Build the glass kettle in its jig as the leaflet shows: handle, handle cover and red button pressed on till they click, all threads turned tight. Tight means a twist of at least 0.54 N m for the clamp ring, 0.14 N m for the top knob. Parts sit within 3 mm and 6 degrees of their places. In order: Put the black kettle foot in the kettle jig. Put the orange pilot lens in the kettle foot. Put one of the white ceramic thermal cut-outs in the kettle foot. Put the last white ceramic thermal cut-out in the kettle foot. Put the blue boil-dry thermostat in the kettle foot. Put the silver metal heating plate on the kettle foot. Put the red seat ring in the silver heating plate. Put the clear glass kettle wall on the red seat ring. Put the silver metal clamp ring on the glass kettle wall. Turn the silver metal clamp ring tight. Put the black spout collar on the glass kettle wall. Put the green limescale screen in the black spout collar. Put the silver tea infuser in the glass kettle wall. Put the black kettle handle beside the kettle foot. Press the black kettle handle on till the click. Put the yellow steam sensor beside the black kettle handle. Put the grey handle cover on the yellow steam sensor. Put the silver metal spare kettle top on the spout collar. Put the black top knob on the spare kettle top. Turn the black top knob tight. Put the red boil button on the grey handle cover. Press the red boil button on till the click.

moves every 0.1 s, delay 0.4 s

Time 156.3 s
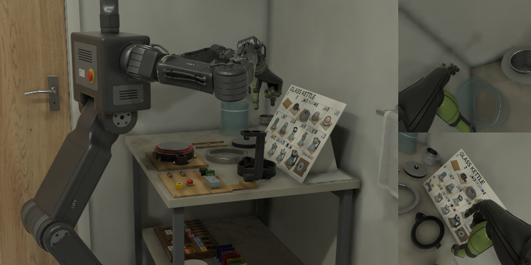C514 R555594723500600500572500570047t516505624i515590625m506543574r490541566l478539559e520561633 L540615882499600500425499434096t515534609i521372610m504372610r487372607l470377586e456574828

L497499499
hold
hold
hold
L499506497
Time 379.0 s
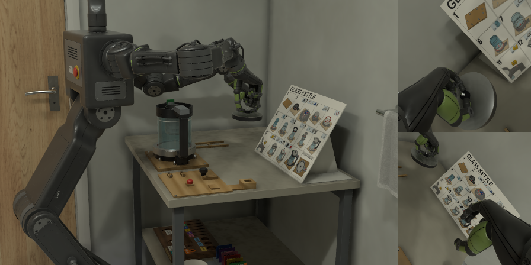C514 R540596731500600500578500563045t515517624i523577625m507577625r490540566l479539560e495548643 L549624829500600499401500489008t518470607i519438608m506455563r490457556l478458551e451593832

B458459492
B456455492
Lt499495497i501511494 B453452492
B452452491
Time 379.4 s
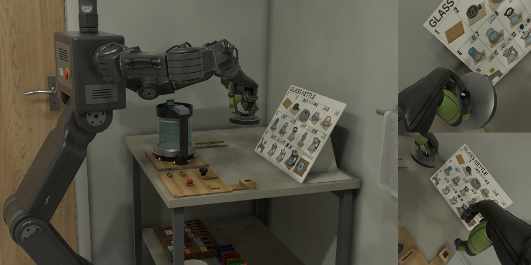C514 R534596712500600500579500562045t515517624i523577625m507577625r490540566l479539560e489549627 L545624810500600500400500491008t518470607i519438608m506455563r490457556l478458551e447593817

B451451490
B451451491
B452453492
B455456492
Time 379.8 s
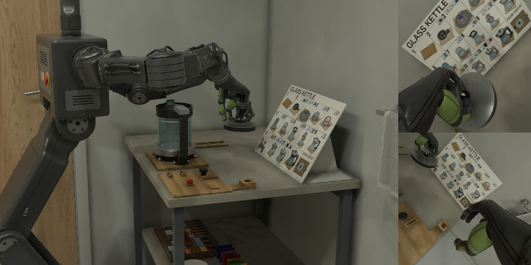C514 R525596682500600500580500560045t515517624i523577625m507577625r490540566l479539560e478548600 L538624780500600500400500493008t518470607i518438608m506455563r490457556l478458551e440593790

B459459492
B464463493
B468468494
B473474495
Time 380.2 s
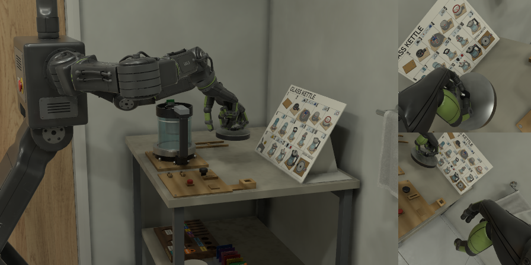C514 R514596651500600500582500558045t515517624i523577625m507577625r490540566l479539560e465548570 L529623748500600500400500496008t518470607i518438608m506455563r490457556l478458551e433593761

B480480496
B487486498
B494493499
hold
